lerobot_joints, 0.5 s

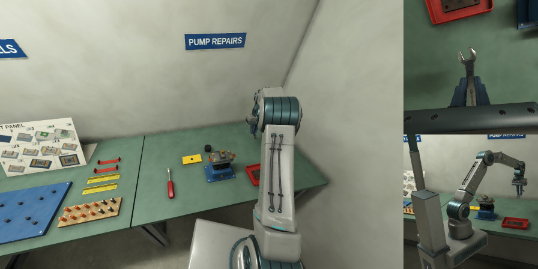R joints -6 43 -13 73 7 66 -24, 672 -30 174, -2 -4 -100, -29 96 -4, 13. Torso joints 557. Base. Head 11 43. Camera 5 166 724, 72 14 -68, 19 -98 0
{"j1.pos": -5.7, "j2.pos": 43.1, "j3.pos": -13.1, "j4.pos": 72.7, "j5.pos": 6.9, "j6.pos": 66.2, "j7.pos": -23.7, "grip.pos": 12, "t1.pos": 557.2, "forward.pos": 0.0, "left.pos": 0.0, "turn_left.pos": 0.0, "pan.pos": 10.8, "tilt.pos": 43.0}

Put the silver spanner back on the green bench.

{"j1.pos": 2.5, "j2.pos": 57.3, "j3.pos": -11.5, "j4.pos": 61.4, "j5.pos": 8.0, "j6.pos": 62.4, "j7.pos": -29.9, "grip.pos": 0, "t1.pos": 557.3, "forward.pos": 0.1, "left.pos": 0.0, "turn_left.pos": 0.0, "pan.pos": 10.7, "tilt.pos": 43.0}
